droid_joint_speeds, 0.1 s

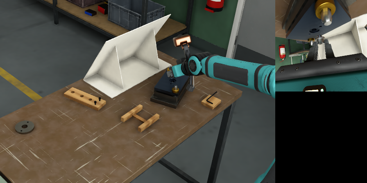R joints 27 -16 126 3 18 -3, 587 -262 933, 70 -34 -63, 44 90 0, 21. Camera -39 1036 1831, 43 -70 -58, -83 -56 6

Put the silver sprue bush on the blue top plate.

[-0.01, 0.00, 0.04, -0.19, -0.04, 0.31, 0.99]
